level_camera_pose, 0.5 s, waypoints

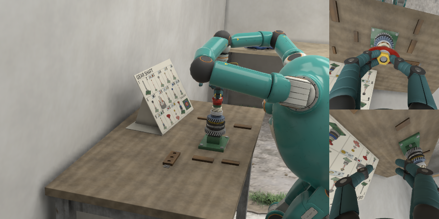R 221 561 2066, -35 80 -48, 70 -11 -70, 50, tips 0 -34 145, 12 33 146, -12 34 147. L 245 535 1816, 0 100 0, -17 0 -99, 19, tips 0 20 145, 12 -15 145, -12 -18 145. Camera 766, 1 32 95, 100 -3 0
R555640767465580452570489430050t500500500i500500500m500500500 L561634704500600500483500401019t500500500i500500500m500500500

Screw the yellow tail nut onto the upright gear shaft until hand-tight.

R555640767465580452570489430051 L561634704500600499476499403032t500507500i500492501m500493501
